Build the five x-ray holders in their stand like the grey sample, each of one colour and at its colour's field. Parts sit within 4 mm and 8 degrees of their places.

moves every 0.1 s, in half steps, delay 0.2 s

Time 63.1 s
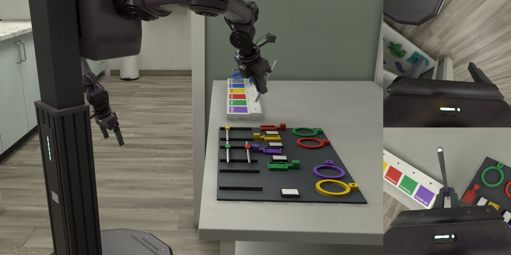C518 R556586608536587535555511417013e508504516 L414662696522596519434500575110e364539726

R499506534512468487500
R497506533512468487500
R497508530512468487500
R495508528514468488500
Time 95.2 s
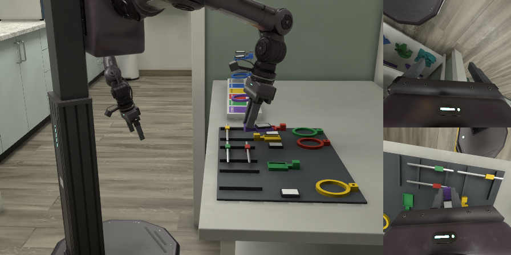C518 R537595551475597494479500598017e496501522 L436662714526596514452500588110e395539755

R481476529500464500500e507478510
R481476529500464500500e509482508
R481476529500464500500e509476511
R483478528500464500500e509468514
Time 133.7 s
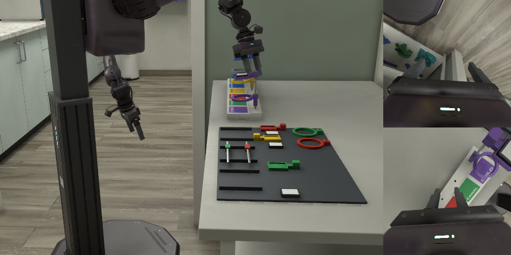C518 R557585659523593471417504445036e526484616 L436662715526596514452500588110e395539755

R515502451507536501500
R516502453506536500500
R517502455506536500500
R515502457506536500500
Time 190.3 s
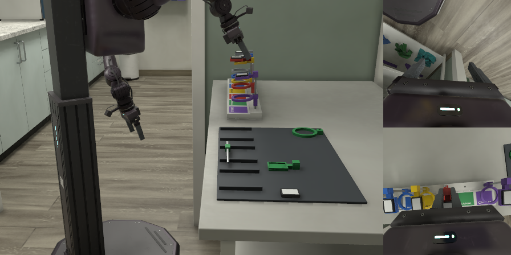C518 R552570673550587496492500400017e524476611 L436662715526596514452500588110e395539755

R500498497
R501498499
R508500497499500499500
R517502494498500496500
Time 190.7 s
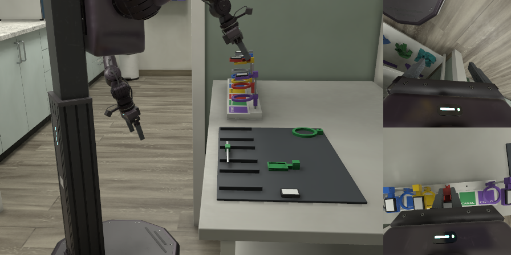C518 R552571673550587496492500400017e524476611 L436662714526596514452500588110e395539755

R521502495
R518502495500500497500
R510506495
R503514497
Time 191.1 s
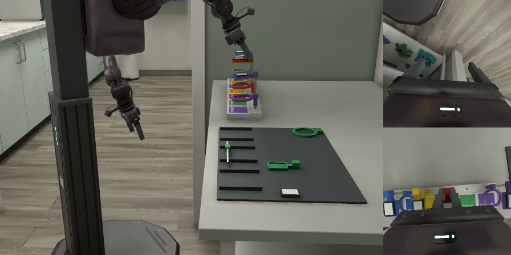C518 R555571673551586496493499400017e524477612 L436662715526596514452500588110e395539755

R500522497
R500524497
R500516497501500499500
hold
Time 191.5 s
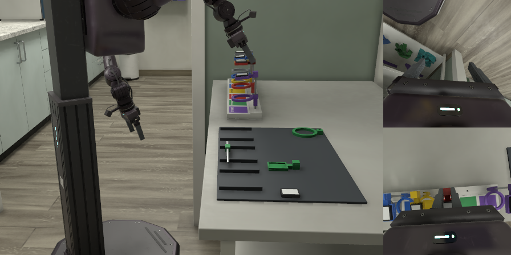C518 R556575673552585495492499400017e525479612 L436662715526596514452500588110e395539755

hold
hold
R498502496499500501518
hold
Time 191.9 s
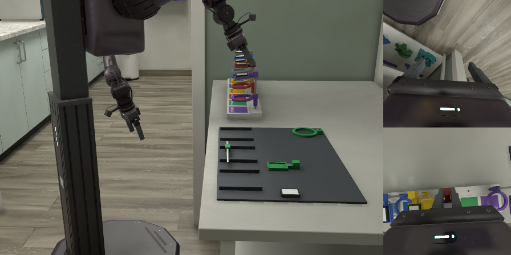C518 R556576673553585496492500400017e525480613 L436662715526596514452500588110e395539755

R498502496501500501500
hold
hold
hold
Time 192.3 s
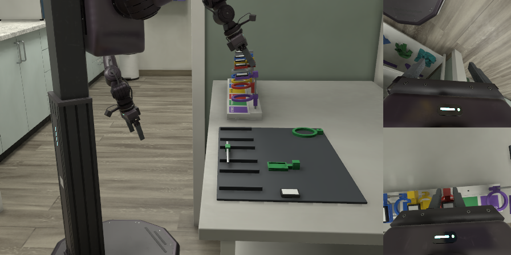C518 R556577673552585496492500400035e525480613 L436662715526596514452500588110e395539755

R499494499
R499476499
R500458494500502500497
R503454479503506503500
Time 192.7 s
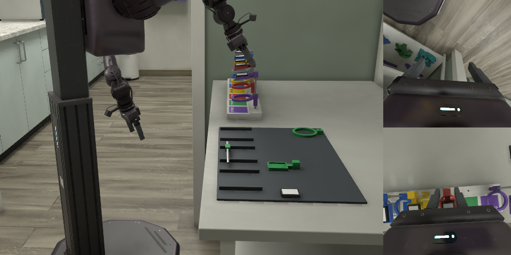C518 R556576673552585496492500400035e525480613 L436662715526596514452500588110e395539755

R510460460507512507500
R517468440513518512500e511484426
R521476424518522513500e513490406
R521482416519526515500e511500396
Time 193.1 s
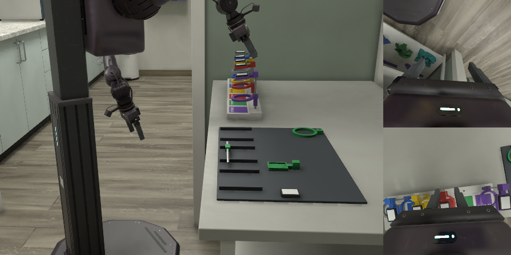C518 R558567667549587496486503401035e526476606 L436662715526596514452500588110e395539755

R521484416519528518500e506508396
R516488417519528518500
R509496419518526516500
R502506421518526516500
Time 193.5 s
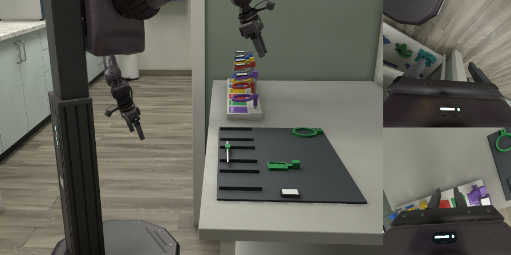C518 R563563650538593501465515407032e528475583 L436662714526596514452500588110e396539755

R498510425518528516500
R494516427519528518500
R491520427520526516500
R489526427519526515500
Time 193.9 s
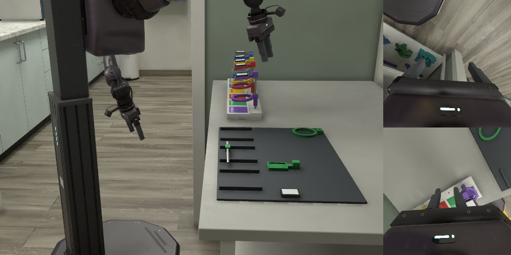C518 R563565633526596508445521419032e526481561 L436662714526596514452500588110e395539755

R486528430518526516500
R483530433518526516500
R480534433518528516500
R477536430519528518500
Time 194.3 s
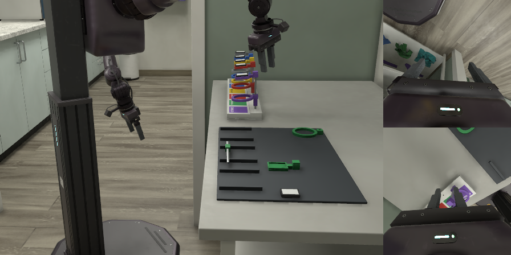C518 R561570617517597518427524436032e518493542 L436662714526596514452500588110e395539755

R472536428519526518500
R467538423518526516500
R466538419518526516500e414562448
R461536415519526515500e408546456
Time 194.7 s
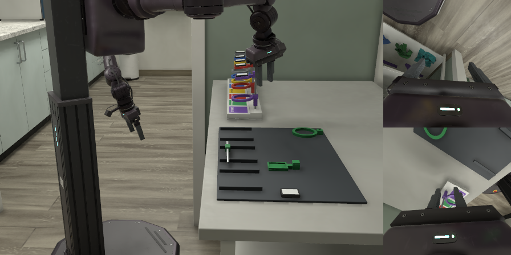C518 R556579602509595529413522456032e505507526 L436662714526596514452500588110e395539755

R457536414516524515500e405530464
R454534414515524514500e411512472
R453532416515522514500e413504479
R450532416513520512500e419492485
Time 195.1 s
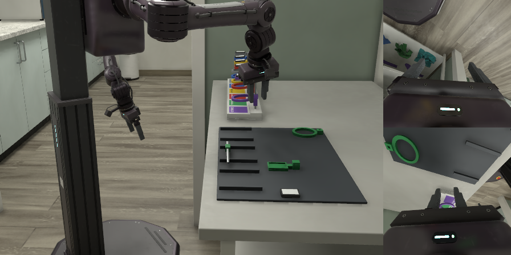C518 R547587583505591541404516476032e484518516 L436662714526596514452500588110e395539755

R449532417513518512500e423490492
R446530414512518511500
R446528417512516511500
R444526422510514509500
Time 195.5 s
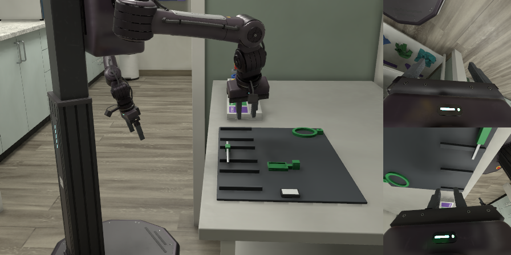C518 R536594564503587550401508493032e466517513 L436662714526596514452500588110e395539755

R448524427509514508500
R458520442507512507500
R471514460504508504500e487482502
R485506478e496482502
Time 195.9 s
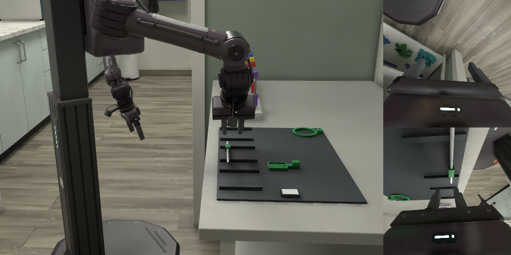C518 R525600547504583556400501504032e454515513 L436662714526596514452500588110e395539755

hold
R499498501500500500500
hold
R499502501
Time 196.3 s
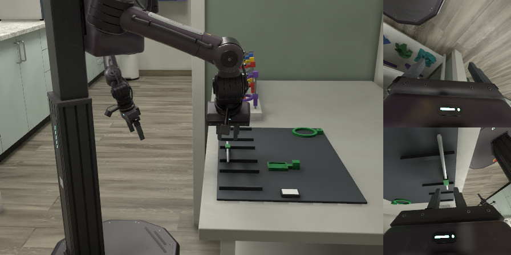C518 R523602543504582557400500507032e452512513 L436662714526596514452500588110e396539755

R499518501
R500536503
R500538503
R500532500
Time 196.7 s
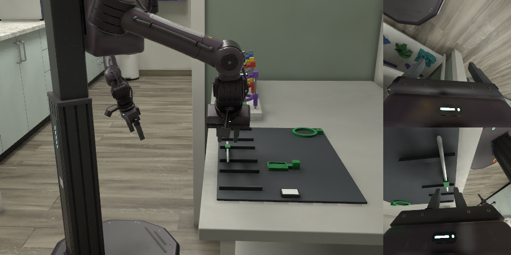C518 R523605543504582557400500507032e453513513 L436662714526596514452500588110e396539755

R499518499500500500500
hold
hold
R496498502500500500468
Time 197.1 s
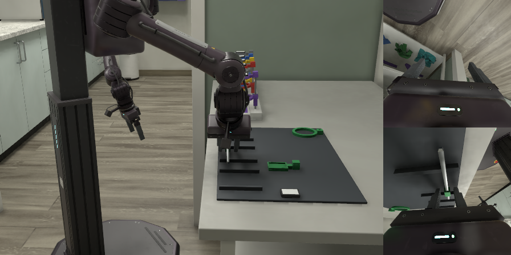C518 R523611543504582557400500507032e456514513 L436662714526596514452500588110e396539755

hold
hold
hold
hold
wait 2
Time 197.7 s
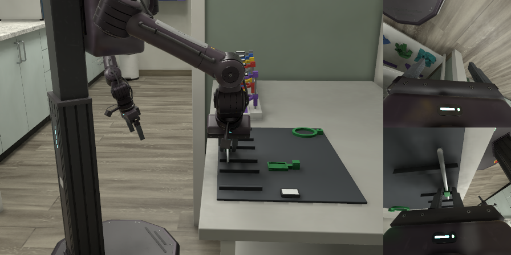C518 R523611544503582557400500507016e456514513 L436662714526596514452500588110e396539755

hold
R499478501
R502460504499498499500
R512458519494494495500e490496502
R524466536488488489500e499506499
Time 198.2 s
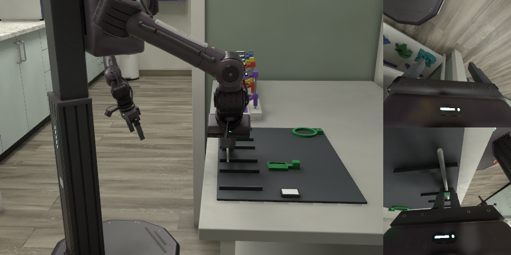C518 R523609544503582557400500507013e456514513 L436662714526596514452500588110e396539755

R537472551484484485500
R546476562481482482500
R551476566478480480500
R551476566478478480500
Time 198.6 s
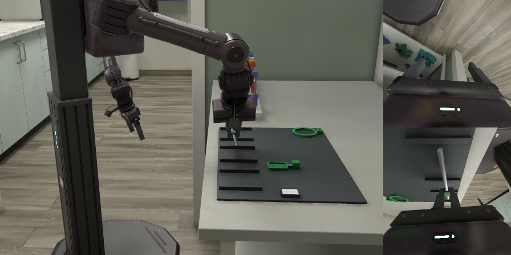C518 R528601551505586551400507498013e456514513 L436662714526596514452500588110e395539755

R544478568478478480500
R538480568478480480500e554502503
R528478570478480480500e554504506
R518480571478480480500e556500508
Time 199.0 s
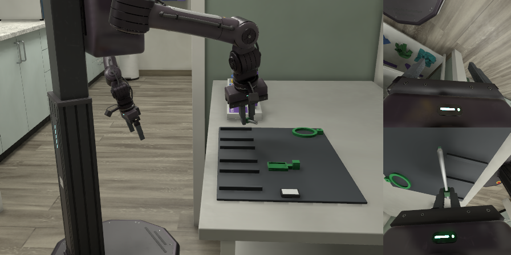C518 R540597565511592537404520480013e466513513 L436662714526596514452500588110e395539755

R506482571478480480500
R494484574478478480500
R485484576478478480500
R476486576478480480500
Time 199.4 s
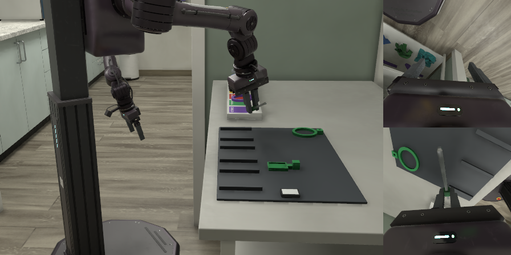C518 R544593581521595523412529461013e478513514 L436662714526596514452500588110e395539755

R465488576479480481500
R459490577478480482500
R459492568480482484500
R461494560484484485500e611484595
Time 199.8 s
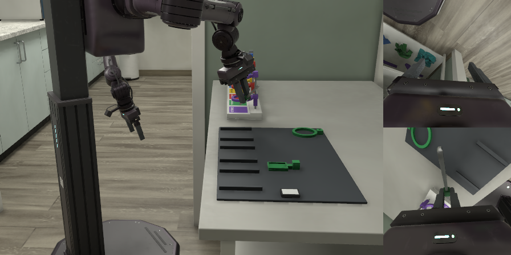C518 R540590598533594512425533443013e496511521 L436662714526596514452500588110e395539755

R461496557487486488500e609460617
R468494549485486489500e599432643
R473496544485488489500e577418658
R478496542485488486500e554418669
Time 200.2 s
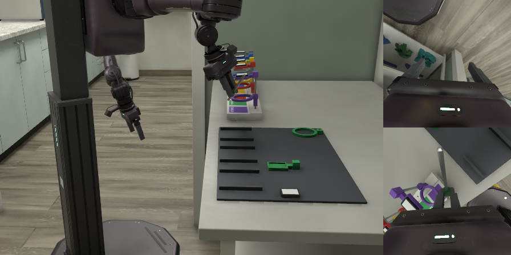C518 R531589612542590504437533430013e521507542 L436662714526596514452500588110e396538755

R481496545484486485500e530426680
R484498547482484487500e500438683
R487498553481482485500e480452675
R494498557480480484500e460466662
